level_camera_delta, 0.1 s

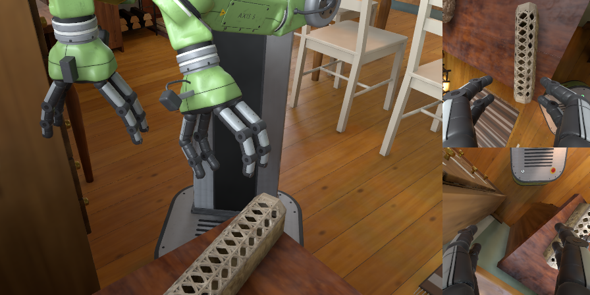R -203 342 570, 0 100 0, 99 0 -12, 126, tips 18 -74 147, 18 74 147, -18 74 147, -18 -74 147. L 13 370 507, 28 89 -36, -74 44 51, 80, tips 18 48 146, 18 -48 146, -18 -48 146, -18 48 147. Camera 549, 0 55 83, 100 0 0

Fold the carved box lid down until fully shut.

done
